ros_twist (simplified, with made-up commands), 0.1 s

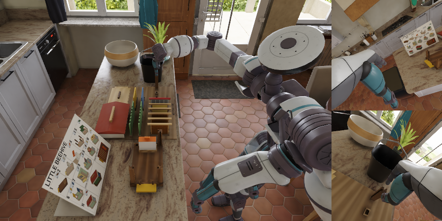R 569 -651 1125, 0 0 -100, -12 -99 0, 19, tips 21 31 153, 23 85 155, 9 55 93. L 526 543 1492, 0 0 -100, -100 0 0, 119, tips 21 14 152, 30 -130 154, 6 -130 154. Base. Camera 712 767 1986, -12 -74 -66, -99 14 2

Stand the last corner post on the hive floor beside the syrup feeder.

right_twist: {linear: {x: -0.009, y: 0.007, z: -0.069}, angular: {x: 0.00, y: 0.00, z: 0.00}}
right_gripper: {position: 0.018}
right_thumb: {thumb_x: -0.001, thumb_y: 0.014, thumb_z: -0.001}
right_index: {index_x: 0.001, index_y: -0.013, index_z: 0.000}
right_middle: {middle_x: 0.000, middle_y: 0.000, middle_z: 0.000}
left_twist: {linear: {x: 0.000, y: 0.000, z: 0.000}, angular: {x: 0.00, y: 0.00, z: 0.00}}
left_gripper: {position: 0.119}
left_thumb: {thumb_x: 0.000, thumb_y: 0.000, thumb_z: 0.000}
left_index: {index_x: 0.000, index_y: 0.000, index_z: 0.000}
left_middle: {middle_x: 0.000, middle_y: 0.000, middle_z: 0.000}
cmd_vel: {linear: {x: 0.000, y: 0.000}, angular: {z: 0.00}}
